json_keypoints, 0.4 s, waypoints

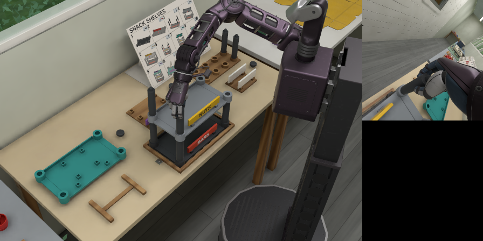R 412 220 286, -1 1 -100, 4 100 1, 20, tips 12 22 104, 21 54 105, 5 55 106, -9 36 47, -18 35 43. Base. Camera 29 1295 1405, 23 -66 -71, -94 -34 1
{"arm": {"points": [413.4, 219.2, 405.7, 411.4, 200.0, 285.6, 413.1, 239.9, 285.8], "thumb": [12.1, 22.2, 103.8], "index": [21.1, 54.5, 105.4], "middle": [4.9, 55.0, 105.7], "ring": [-8.9, 35.9, 47.0], "little": [-18.4, 34.7, 42.6]}, "base": [0.0, 0.0, 0.000]}

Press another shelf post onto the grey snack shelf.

{"arm": {"points": [414.0, 218.9, 409.5, 412.2, 206.9, 289.4, 413.3, 231.9, 289.5], "thumb": [15.4, 50.6, 92.7], "index": [18.4, 40.4, 100.8], "middle": [4.4, 39.1, 99.2], "ring": [-8.6, 35.8, 46.8], "little": [-18.1, 34.7, 42.5]}}
